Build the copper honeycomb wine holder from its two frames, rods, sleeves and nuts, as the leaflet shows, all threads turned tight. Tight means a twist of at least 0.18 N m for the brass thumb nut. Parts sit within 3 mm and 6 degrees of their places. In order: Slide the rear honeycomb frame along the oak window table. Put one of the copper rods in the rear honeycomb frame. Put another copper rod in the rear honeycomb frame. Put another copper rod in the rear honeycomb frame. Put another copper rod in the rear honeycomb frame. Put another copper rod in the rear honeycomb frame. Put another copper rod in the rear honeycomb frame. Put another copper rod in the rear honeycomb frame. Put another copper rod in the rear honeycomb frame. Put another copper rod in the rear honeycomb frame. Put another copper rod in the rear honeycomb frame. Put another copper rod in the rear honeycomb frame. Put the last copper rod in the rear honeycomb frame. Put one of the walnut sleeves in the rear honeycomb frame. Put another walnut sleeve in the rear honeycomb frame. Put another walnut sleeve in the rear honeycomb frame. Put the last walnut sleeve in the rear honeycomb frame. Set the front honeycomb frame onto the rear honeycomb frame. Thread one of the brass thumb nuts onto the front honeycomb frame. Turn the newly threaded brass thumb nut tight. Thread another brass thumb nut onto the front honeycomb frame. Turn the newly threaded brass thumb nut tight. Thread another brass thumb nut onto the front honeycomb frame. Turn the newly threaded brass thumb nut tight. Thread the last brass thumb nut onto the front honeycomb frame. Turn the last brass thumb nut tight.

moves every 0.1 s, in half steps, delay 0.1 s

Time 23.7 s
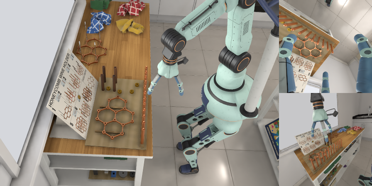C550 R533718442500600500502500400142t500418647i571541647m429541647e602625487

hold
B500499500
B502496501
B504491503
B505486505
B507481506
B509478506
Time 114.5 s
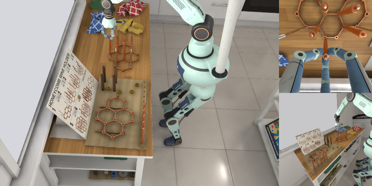C550 R457766594500600500451500413010t500486645i512507645m490506645e526654573

R498502500500500498500
R498504502502500496500
R498506502503500494500
R498506500500500496500
R498506500
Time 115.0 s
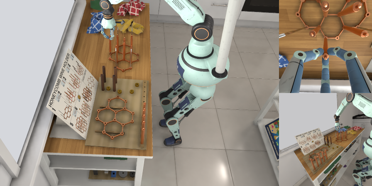C550 R457767595504600501451503413010t500486645i512507645m490506645e524656573

R500504500500500498500
R500502500
hold
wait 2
R502500500
hold
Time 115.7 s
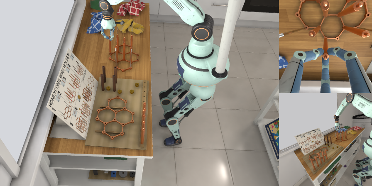C550 R457768595505600501451503413010t500486645i512507645m490506645e524657573

hold
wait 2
R500502500
hold
R500504500
R500506500
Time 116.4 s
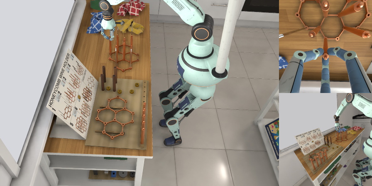C550 R457769595504600501451503413010t500486645i512507645m490506645e523657573

R500508500
R500508500
R500510500
R500508500
hold
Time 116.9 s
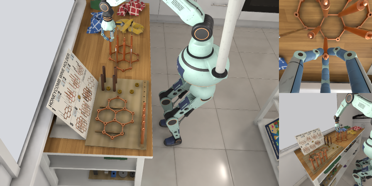C550 R457771595505600501451503413010t500487645i512507645m490506645e522658573

hold
Rt500503499i495498498m505497498
Rt500501500i499500500m501500500
R500498500t500498500i502501500m498501500
R500496500t500496500i504502500m497502500
R500480500t500489500i510506500m490506500
R502460496t500488501i510506501m488507501
R508442483
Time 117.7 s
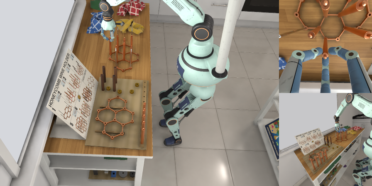C550 R457768595504600501451503413025t500479646i519510646m484509645e524656572

R514436465m495503501
R526444439500498500500
R534460418500496500500
R540474406500494500500
R540486402498492500500
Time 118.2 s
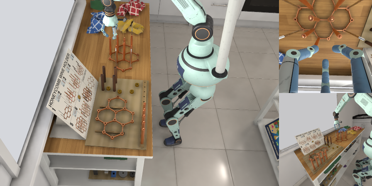C550 R463754579504600502452503412039t500472647i524513646m476514646e535644563

R540496402498492500500
R542502402498492500500
R542504402498492500500
R542504402498492500500
R540504400498492500500
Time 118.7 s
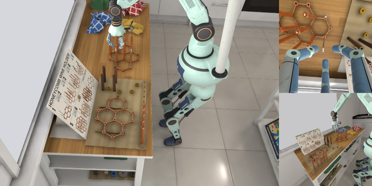C550 R474754552503600501459502409039t500472647i524514646m476514646e543638553

R542504402498492500500
R542504402498492500500
R542504400498492500500
R540504400498492502500
R540504402498492502500
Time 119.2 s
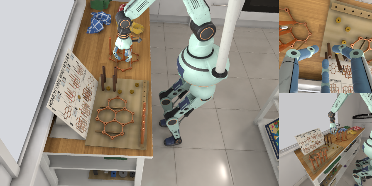C550 R485755525502600501466502406039t500472647i524514646m476514646e548636544

R542504402498492500500
R540504402498492500500
R540504400498492500500
R540504402498492500500
R542504402498492500500
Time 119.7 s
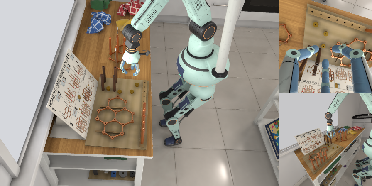C550 R496756498501600501473501404039t500472647i524514646m476514646e551637534

R542504402498492500500
R540504402498492500500
R540506402498492500500
R540506406498494502500
R537506412498496500500
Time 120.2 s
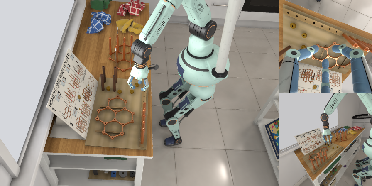C550 R507757471500600501481501402039t500472647i524514646m476514646e552641521

R531506427
R525506441498498500500
R515510463
R506514483
R503510494
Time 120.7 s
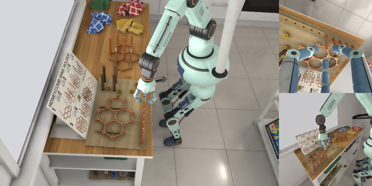C550 R514759455500600501482501402039t500472647i524514646m476514646e553645513

hold
hold
hold
R498526502t500506500i495498500m505497500
R496550501t500512500i490494500m510494500
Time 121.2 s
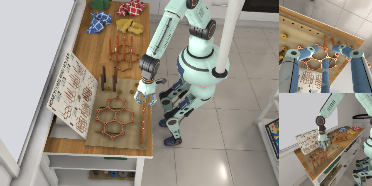C550 R514762455500600500482500402038t500473647i523513646m477513647e552646512

R498544500t500512500i490494500m510494500
R500522500t500506500
R500508500t500504499i495497498m505497498
Rt500503500i496498500m504498500
Rt500503499i497498499m503498499
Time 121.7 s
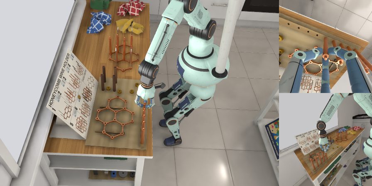C550 R514769455500600500482500402013t500485646i513507646m487507646e550649510

Rt500506497i493496496m507496496
Rt500509495i489494493m511494493
Rt500508496
Ri491495495
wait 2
R500496500
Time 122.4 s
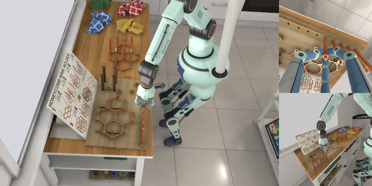C550 R514769455500600500482500402010t500487646i512506645m489506645e550649510

R500482500
R500468504
R491458521
R481456542
R470456567500502500500
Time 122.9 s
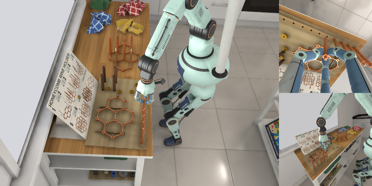C550 R512760459500600500483500402010t500487646i512506645m489506645e552644516

R462460584
R459462590500504500500
R459464592502506500500
R459464592502508500500
R457466591502508500500
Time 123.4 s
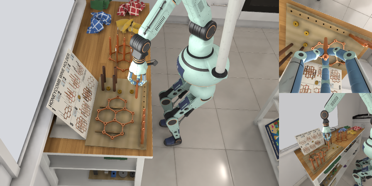C550 R501750484500600499478499402010t500487646i512506645m489506645e554636531

R457466591502506500500
R456466593502506500500
R456466593502508500500
R458468594502508500500
R456466593502508500500
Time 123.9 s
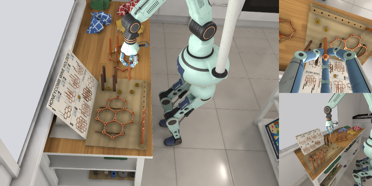C550 R490741509500600500471500404010t500487646i512506645m489506645e556632543

R456466593502506500500
R457466591502506500500
R457466591502508500500
R458468594502508500500
R456468593502506500500
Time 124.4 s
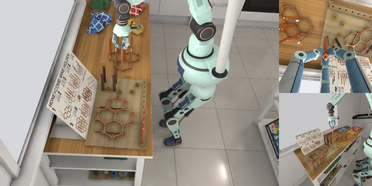C550 R478731535500600500465500406010t500487646i512506645m489506645e555631550

R457468591500506500500
R457468591500508500500
R456470593502508500500
R456478593502506500500
R456496593502506500500
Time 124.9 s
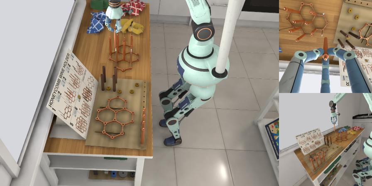C550 R467723560501600499459500409010t500487646i512506645m489506645e549634557

R459518592502508500500
R462548580502508502500
R470572561502506502500
R481592538502506500500
R489602521502508500500
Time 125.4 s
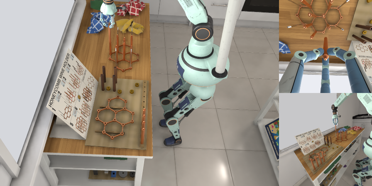C550 R458738580501600500453500412010t500487646i512506645m489506645e537643564

R497602506
R500596500500504502500
R502582498
R500564500
R500546500i490496495m509494495
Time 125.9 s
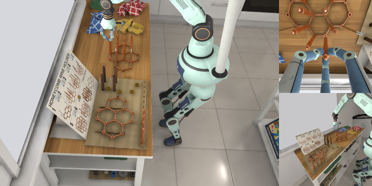C550 R458762581500600500450500413010t500487646i512506645m489506645e528651566

R500530500
R500514498
hold
hold
hold
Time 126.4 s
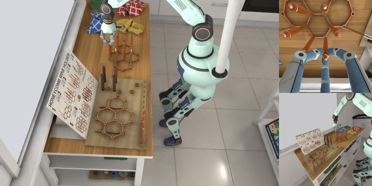C550 R458766580500600500450500413010t500487646i511507645m489506645e527652566

R500504502502500500500
R500510502504500499500
R500510502
R498506500
R500502500
hold
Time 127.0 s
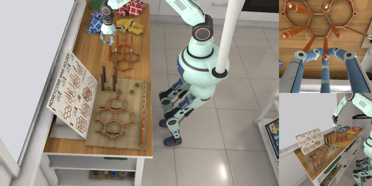C550 R457768581501600502450502413010t500487646i511507645m489506645e526653566

hold
hold
R498500500
hold
hold
hold
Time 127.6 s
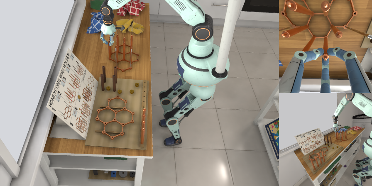C550 R457768581501600502450502413010t500487646i511507645m489506645e525653566

R500502498
hold
R500504500
R500504500
R500506500t500507497i491495495m510495495
R500508500
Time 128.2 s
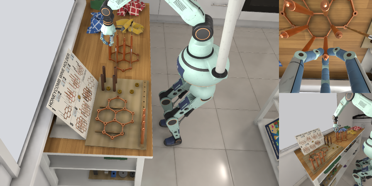C550 R457769581501600502450502413010t500487646i511507645m489506645e525654566

R500510500
R500510500
R500508500
hold
hold
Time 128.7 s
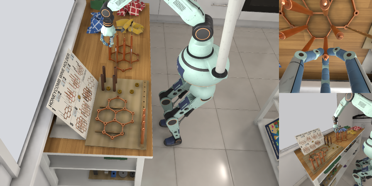C550 R457771581501600502450502413011t500486646i512506646m488507646e524655566

Rt500503499i495497498m505497498
R500502500t500500501i499500500m501500500
R500500500t500498500i502501500m498501500
R500498500t500496500i504502500m496502500
R500480500t500489499i510506500m491506500
R502460496t500487500i511507501m489507501
R508444485m491505501
R514438467i504503501
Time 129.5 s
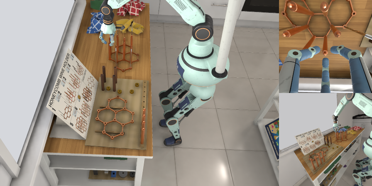C550 R458763579501600502450502413037t500473646i523513646m478513647e528651565

R523444442500498500500t500499500
R534458422500496500500
R539474410500494500500
R540486406498492500500
R540496404498492498500
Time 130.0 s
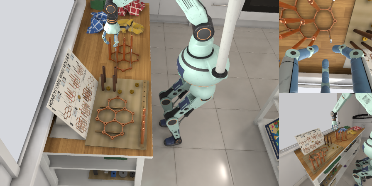C550 R466753558500600502454501411040t500472646i524514647m476514647e538641556

R542500402498492498500
R542504404498492500500
R542504404498492500500
R540504404498492500500
R540504404498492500500
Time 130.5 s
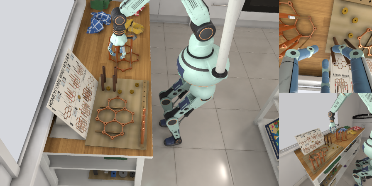C550 R478754532500600501461501408040t500472646i524514647m476514647e544638547

R540504404498492498500
R542504404498492498500
R542504404498492500500
R542504402498492500500
R540504404498492500500
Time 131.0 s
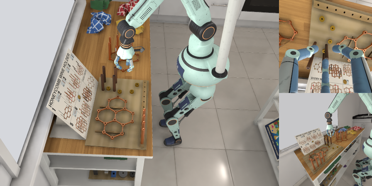C550 R489755505500600501468501405040t500472646i524514647m476514647e548638537

R540504404498490500500
R540504406498492500500
R542504404498492500500
R540504404498492500500
R542504404498492498500
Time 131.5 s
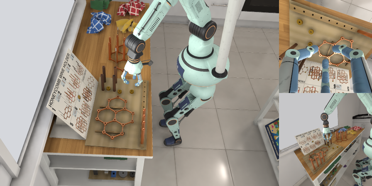C550 R499756479500600501476501403040t500472646i524514647m476514647e550640526

R542504404498492498500
R540506406498492500500
R537506410498494500500
R537504416498496500500
R531506427
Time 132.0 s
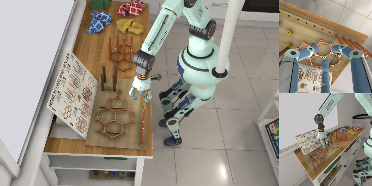C550 R510757454500600501481501402040t500472646i524514647m476514647e551646513

R525508443498498500500
R514510465
R506512485
R503510494
hold
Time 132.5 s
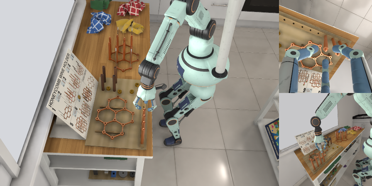C550 R514760445500600500482500402040t500472646i524514647m476514647e552650507

hold
hold
R498526500t500511500i490494500m511494500
R498550500
R498544502t500512500i489493500m511494500
R500524502t500502499i496498498m504498498
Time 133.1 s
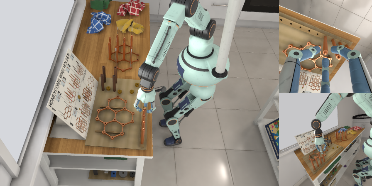C550 R513767445500600500482500402022t500481647i516510647m484509647e550653505

Rt500505498i493496496m508496496
R500502500t500501500i498499499m502499499
Rt500505499i495497498m506497498
Rt500507497i491495496m509494496
Rt500509496i489493494m511493494
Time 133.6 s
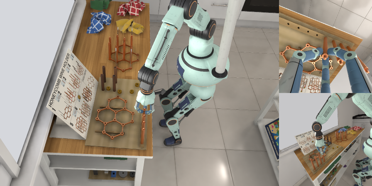C550 R513769445500600500482500402011t500485646i511507645m490506646e550654504

hold
Ri490494495
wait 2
R500498500
R500484500
R500464500
R500444504
R499430512
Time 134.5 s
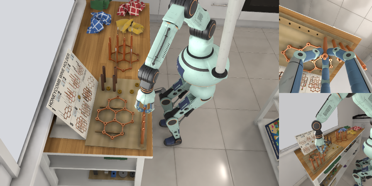C550 R513763445500600500482500402010t500485646i511506645m490506645e551651507

R494420532
R491416555
R487428577502502500500
R483444591502504500500
R480460598502504498500
